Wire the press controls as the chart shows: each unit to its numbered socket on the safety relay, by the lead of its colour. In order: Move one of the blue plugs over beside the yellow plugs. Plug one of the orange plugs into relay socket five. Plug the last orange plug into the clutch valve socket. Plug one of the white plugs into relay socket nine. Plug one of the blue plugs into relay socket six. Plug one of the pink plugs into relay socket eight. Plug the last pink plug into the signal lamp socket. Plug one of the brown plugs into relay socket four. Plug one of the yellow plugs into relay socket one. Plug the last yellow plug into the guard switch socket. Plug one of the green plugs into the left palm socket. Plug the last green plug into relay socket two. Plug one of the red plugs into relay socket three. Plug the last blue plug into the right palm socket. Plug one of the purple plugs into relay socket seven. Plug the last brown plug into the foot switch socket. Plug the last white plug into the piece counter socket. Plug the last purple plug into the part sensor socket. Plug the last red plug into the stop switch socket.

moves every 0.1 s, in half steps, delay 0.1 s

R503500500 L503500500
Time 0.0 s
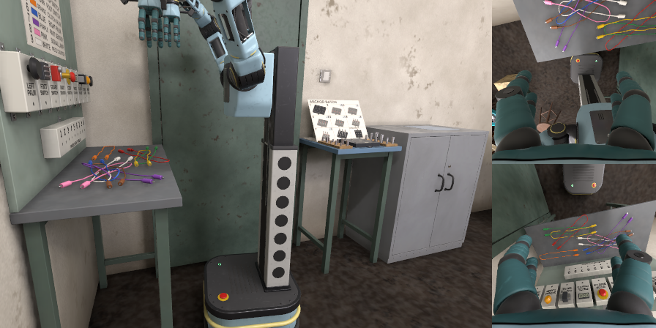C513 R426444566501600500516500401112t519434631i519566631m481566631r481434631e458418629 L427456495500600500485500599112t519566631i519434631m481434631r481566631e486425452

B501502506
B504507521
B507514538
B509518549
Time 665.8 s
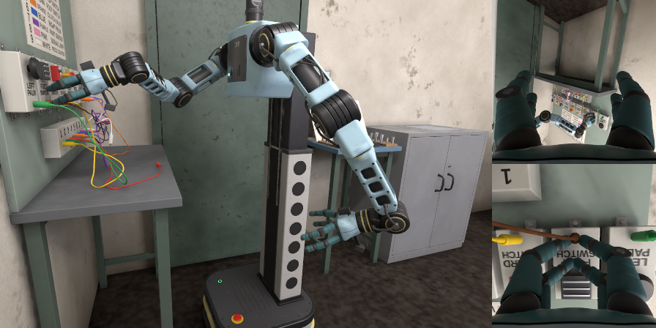C513 R373500452412537471530499405008t519490630i519514631m481505628r481494629e435496541 L552591443416539538463513408112t519566631i519434631m481434631r481566631e556506427

Ri501474486
Rt500513494i501481491m500487493r500513493
Rt500511496i501484494m500490496r500510495
Rt500509497i501487495m500492496r500509496
R502498503t500503499i500495499m500497499r500503499
R501498502t500499500i500501500m500500499r500499500
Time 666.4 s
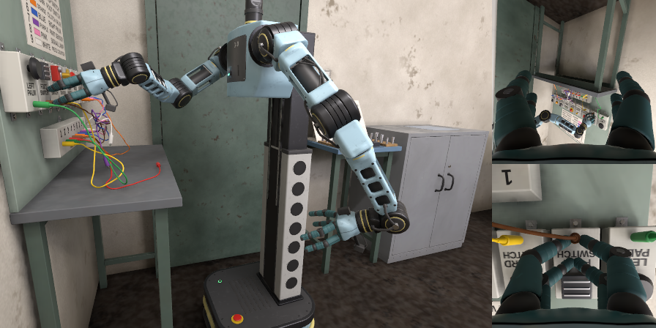C513 R373500452412537471530499405009t518489630i519514631m481505629r481494629e435496542 L552591443416539538463513408112t519566631i519434631m481434631r481566631e556506427

Rt500497500i500503500m500503500r500497500
Rt500496499i500505499m500504499r500495499
Rt500492500i500508500m500511501r500490501
Rt500491500i500504500m500511502r500489502
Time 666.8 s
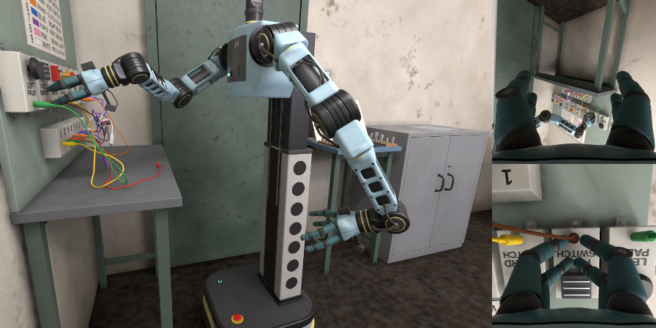C513 R373500452411537471530499405015t518485631i519517631m481508629r481491629e435496541 L552591443416539538463513408112t519566631i519434631m481434631r481566631e556506427

Rt500494500m500510502r500491502
Rt500498500r500494501
Rt500501500m500504501
hold
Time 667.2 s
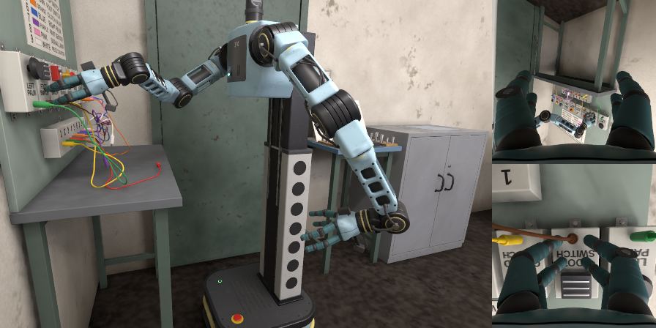C513 R373500452411537471530499405027t518478631i519521631m481519630r481481631e435496541 L552591443416539538463513408112t519566631i519434631m481434631r481566631e556506427

hold
hold
hold
R502496503
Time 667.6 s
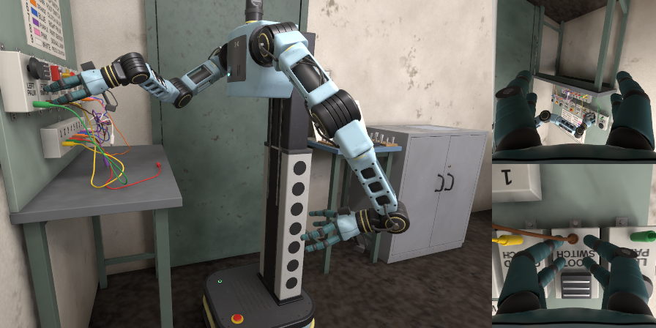C513 R373500452411537472530499405026t518479631i519521631m481521631r481479631e435496541 L552591443416539538463513408112t519566631i519434631m481434631r481566631e556506427

R515494507503496498500
R527490510505494494500
R540480516507494485500
R550470519508496477500
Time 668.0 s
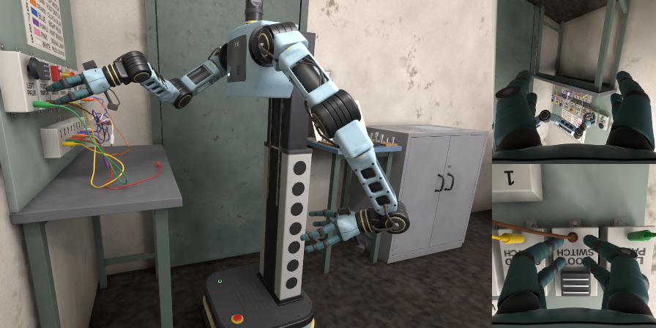C513 R375500452413538471532500405026t518479631i519521631m481521631r481479631e435497542 L552591443416539538463513408112t519566631i519434631m481434631r481566631e556506427

R556462524511498470500
R563456527513500464500
R566454532514500461500
R566456532514500461500
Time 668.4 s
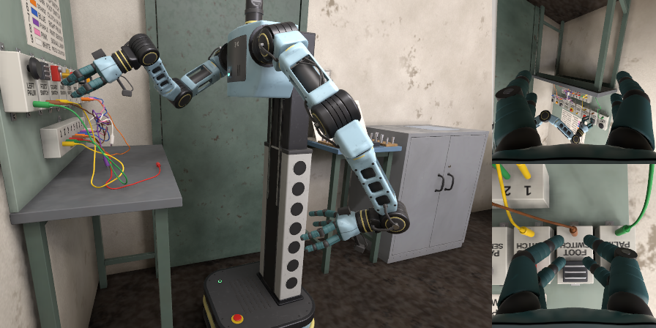C513 R386493457423557472534500406026t518479631i519521631m481521631r481479631e435495540 L552591443416539538463513408112t519566631i519434631m481434631r481566631e556506427

R548468523512500472500
hold
hold
hold
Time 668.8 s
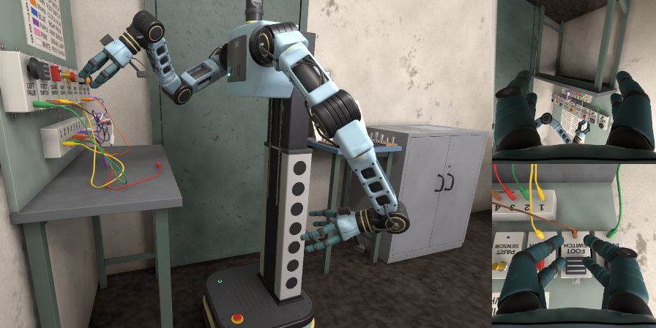C513 R394489460432569475534500406026t518479631i519521631m481521631r481479631e436492537 L552591443416539538463513408112t519566631i519434631m481434631r481566631e556506427

hold
R526518540523480505500t500498500i500502500m500502500r500498500
R550538575548456513500
R568552599564440518500i500502500m500502500e469536588
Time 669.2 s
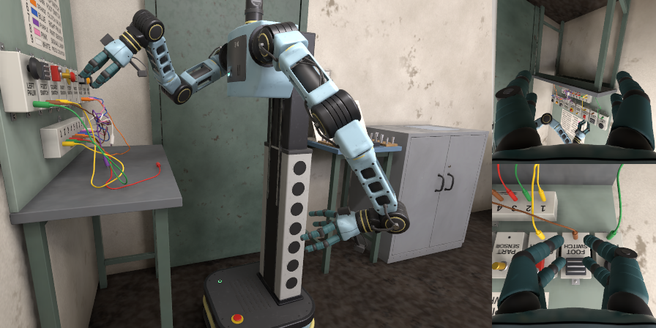C513 R395489461432570476537504407026t518479631i519521631m481521631r481479631e435493538 L552591443416539538463513408112t519566631i519434631m481434631r481566631e556506427

R571558604569436518500
R567560605572436518500i500501500e459506595
R560564602573436517500e447474599
R545564595574436514500e446460594
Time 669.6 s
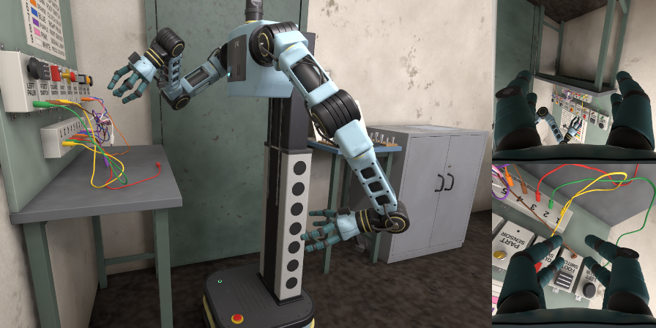C513 R407499479432570478564542436030t518477631i519523631m481523631r481477631e429499555 L552591443416539538463513408112t519566631i519434631m481434631r481566631e556506427

R529562590572436512500
R515558580571436511500
R505556573571436511500
R497556568573434510500
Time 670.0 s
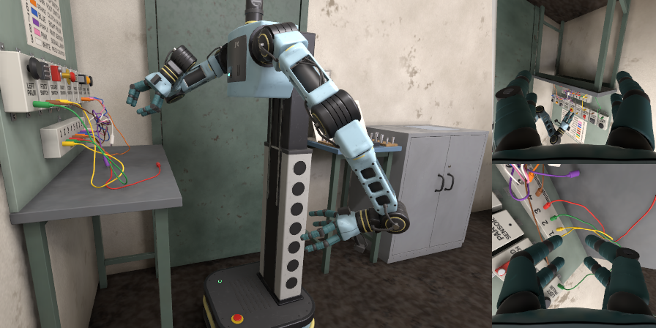C513 R413509494433572482574566489030t518477631i519523631m481523631r481477631e421493571 L552591443416539538463513408112t519566631i519434631m481434631r481566631e556506427

R491558567573434510500
R488558567570434509500
R486558566569434510500
R481558563569434510500
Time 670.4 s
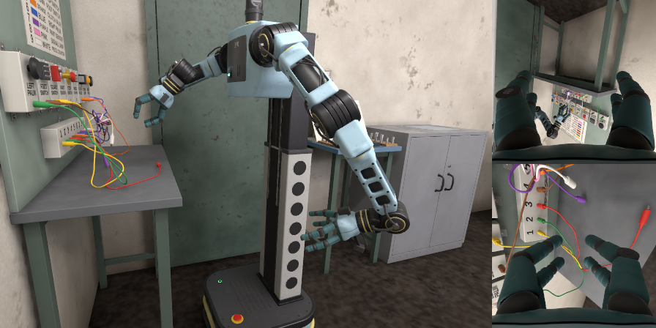C513 R412520506434574487561563547030t518477631i519523631m481523631r481477631e419486583 L552591443416539538463513408112t519566631i519434631m481434631r481566631e556506427

R473558558569436510500
R456556553568434506500
R439556548566434503500
R425554543564436501500
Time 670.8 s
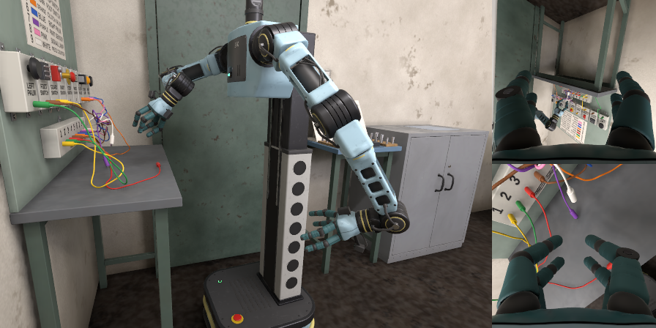C513 R407530516434574491529537588030t518477631i519523631m481523631r481477631e418480593 L552591443416539538463513408112t519566631i519434631m481434631r481566631e556506427

R423548537559440500500
R446532524540458501500
R473514514
hold
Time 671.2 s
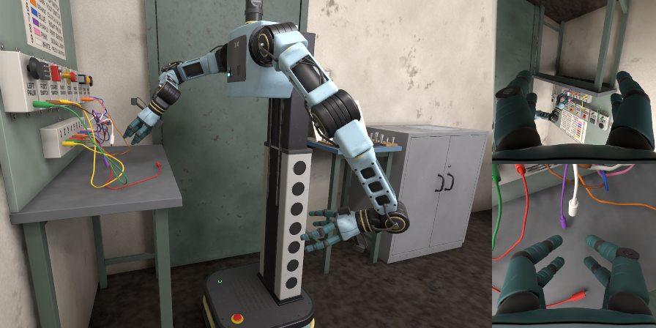C513 R394539522436576495495502600030t518477631i519523631m481523631r481477631e418475598 L552591443416539538463513408112t519566631i519434631m481434631r481566631e556506427

hold
R503498500500500500500
R498500501m500499500
R486502500493500507500t500504499i500492498m500492498r500508498
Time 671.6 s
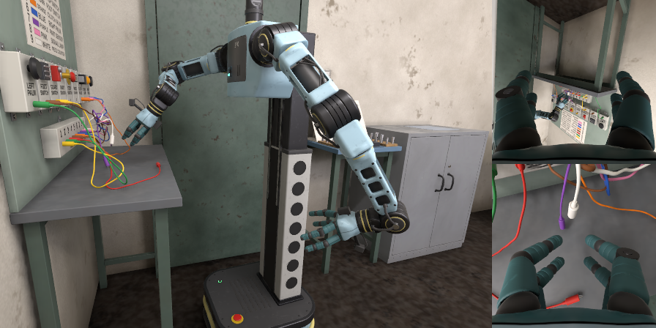C513 R393540523436577495492500600030t518477631i519523631m481523631r481477631e418474598 L552591443416539538463513408112t519566631i519434631m481434631r481566631e556506427

R472504498485502513500t500502500i500498500m500498500r500502500
R463506499480502517500t500506498i500490497m500490497r500510497
R460508499480502517500t500499501i500501501m500501501r500499501
R464506501483500514500t500499501i500502501m500503501r500497501
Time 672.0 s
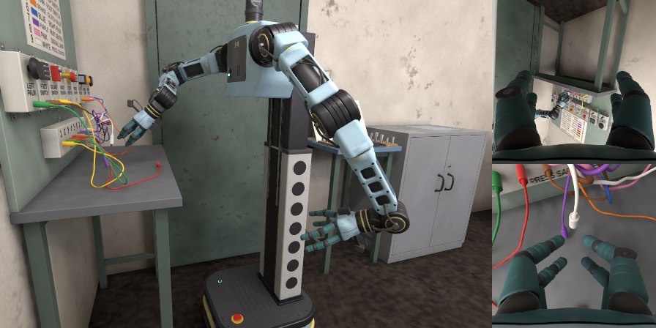C513 R388540522430571489493508599020t518481630i519517630m481517630r481483630e419475599 L552591443416539538463513408112t519566631i519434631m481434631r481566631e556506427

R468502500488500511500
R473498500r500497501
R476496500m500501500
hold
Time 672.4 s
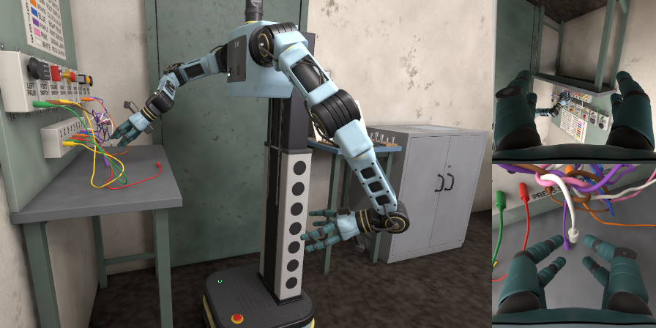C513 R382541522426566485492514599026t518479631i519520631m481521631r481479631e420476601 L552591443416539538463513408112t519566631i519434631m481434631r481566631e556506427

hold
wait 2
R500500503t500511500i500490500m500490500r500511500
R497502502t500507498i500489497m500490497r500511497
Rt500504500i500496500m500496500r500504500
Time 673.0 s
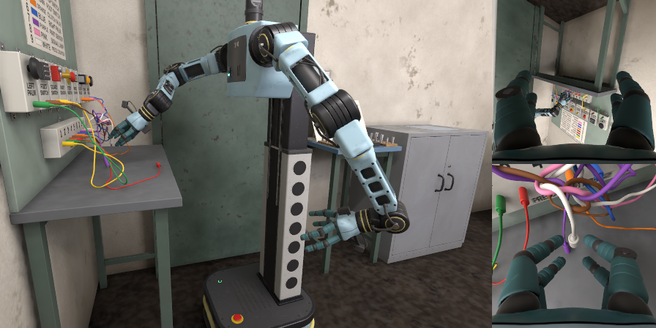C513 R380541522426566485492514599023t518481631i519520631m481520631r481480631e420476601 L552591443416539538463513408112t519566631i519434631m481434631r481566631e556506427

Rt500502500i500498500m500495500r500504500
Rt500510497i500488496m500488496r500512496
Rt500520491i500472485m500474486r500527485
Rt500525485i500463474m500467476r500534475
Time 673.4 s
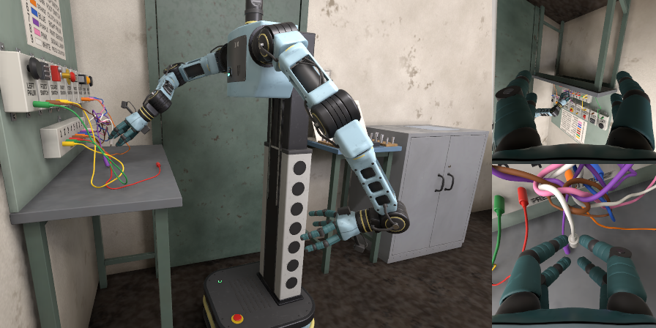C513 R380541522426566485492514599011t518486631i519514631m481511630r481489630e420476601 L552591443416539538463513408112t519566631i519434631m481434631r481566631e556506427

Rt500523487i500465476m500474481r500527480
Ri500464477m500474482
Rt500523487i500463475m500473481r500528480
Rm500472480
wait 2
R518488502501508492500
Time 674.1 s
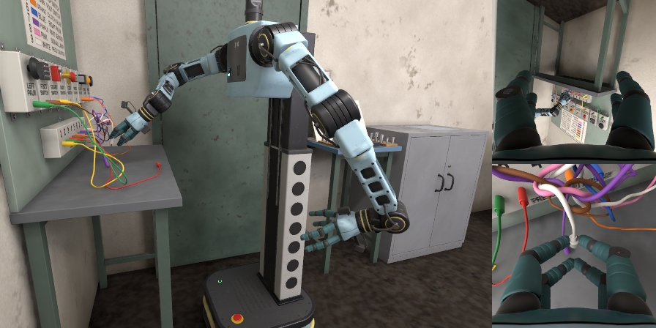C513 R380541522426566485492514599008t518489630i519513630m481505627r481495628e420476601 L552591443416539538463513408112t519566631i519434631m481434631r481566631e556506427

R536478502502516482500
R546466499496524473500
R545460495484532474500
R536452492466544480500
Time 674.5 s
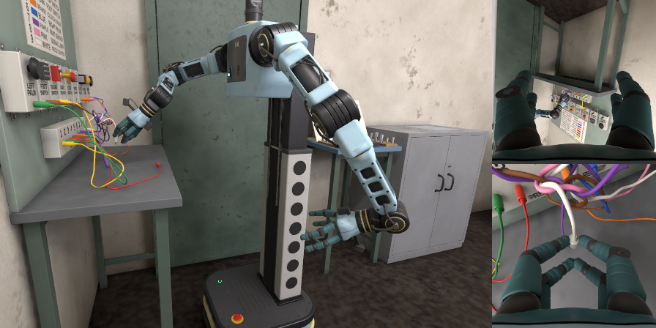C513 R385538522431572490501514599008t518489630i519513630m481505627r481495628e419475600 L552591443416539538463513408112t519566631i519434631m481434631r481566631e556506427

R525446490448554485500
R516442488436560489500
R512442489431562492500
R507442493431564492500i500462474
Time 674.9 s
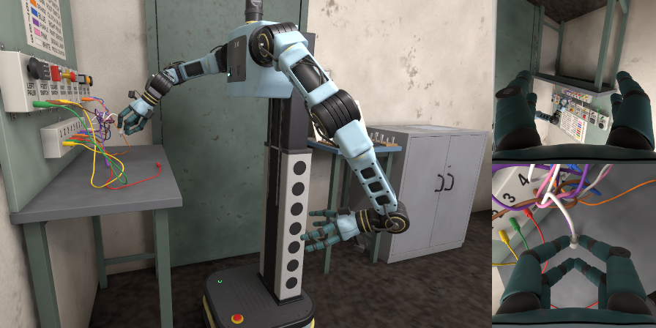C513 R390529520437577489532538587008t518489630i519513630m481505627r481495628e419475601 L552591443416539538463513408112t519566631i519434631m481434631r481566631e556506427

R502444496431564492500
R497448502433564491500
R493454507434566490500
R491456511434566490500
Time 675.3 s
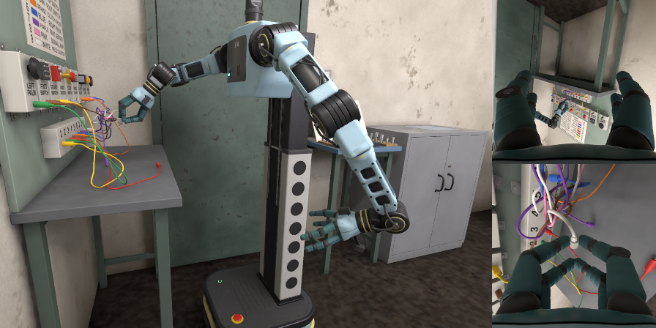C513 R390519518435574483562565545008t518489630i519513630m481505627r481495628e421477604 L552591443416539538463513408112t519566631i519434631m481434631r481566631e556506427

R489458515434566490500
R487460519434566490500
R485462520434566490500
R483464524435566492500
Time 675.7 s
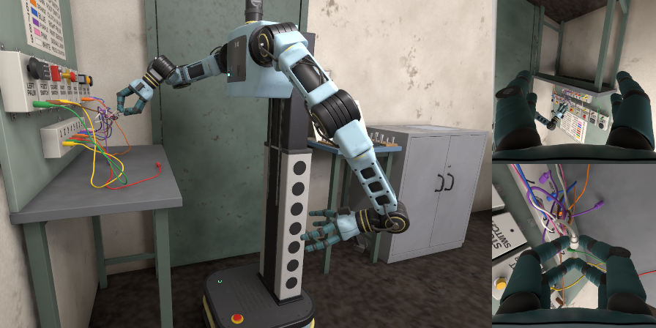C513 R388512520432571480573567488008t518489630i519513630m481505627r481495628e423478608 L552591443416539538463513408112t519566631i519434631m481434631r481566631e556506427

R482466527435566492500
R478466538437568493500
R473466548438572495500
R469468561441574495500
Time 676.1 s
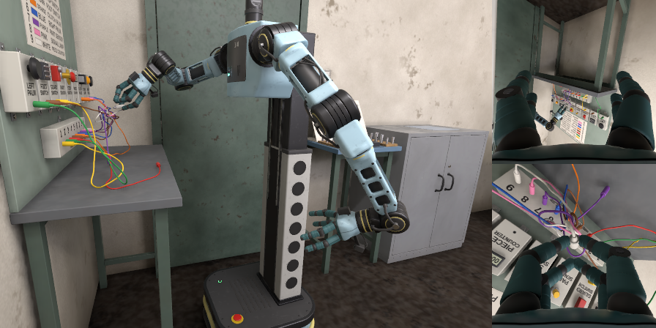C513 R384505525428567482561548436008t518489630i519513630m481505627r481495628e426480611 L552591443416539538463513408112t519566631i519434631m481434631r481566631e556506427

R470472568443574496500e516494526
R469474574443574496500
R469476571446570496500
R479484549462548498500
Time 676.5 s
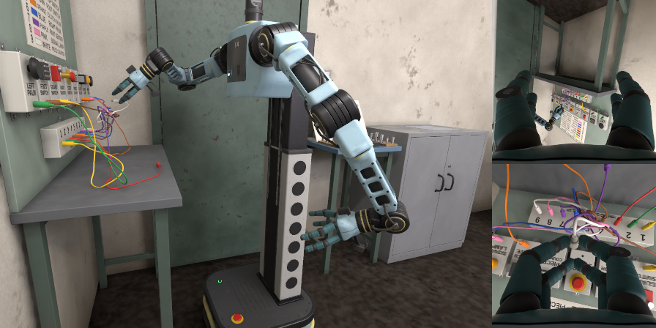C513 R378500536424564492524516404008t518489630i519513630m481505627r481495628e429479616 L552591443416539538463513408112t519566631i519434631m481434631r481566631e556506427

hold
R499496508496508501500
hold
R501498502
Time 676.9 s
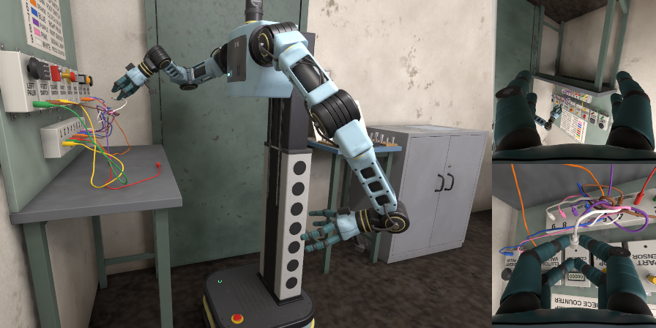C513 R375498543423564497503500400008t518489630i519513631m481505627r481495628e430479618 L552591443416539538463513408112t519566631i519434631m481434631r481566631e556506427

Rt500523488i500462473
hold
hold
hold
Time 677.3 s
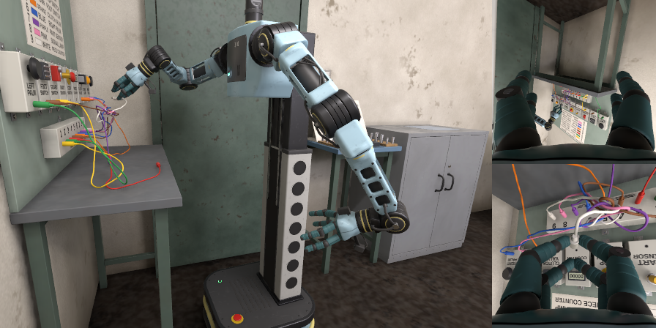C513 R375498543423564498503500400008t518489630i519513630m481505627r481495628e430479617 L552591443416539538463513408112t519566631i519434631m481434631r481566631e556506427

hold
R488500525
R476500549500502500500
R467498567500504500500
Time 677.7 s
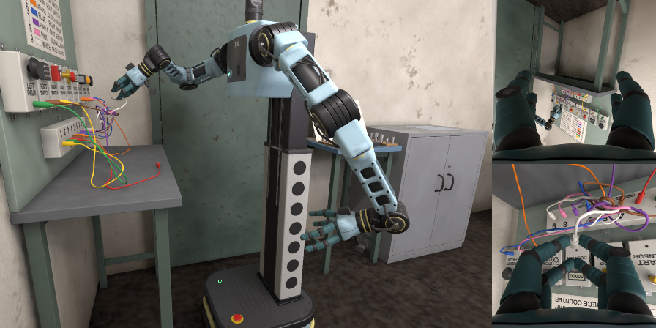C513 R375498543423564498503500400008t518489630i519513630m481505627r481495628e431479618 L552591443416539538463513408112t519566631i519434631m481434631r481566631e556506427

R465498571
R459498560500498500500
R455502544502492499500
R453504513502480499500
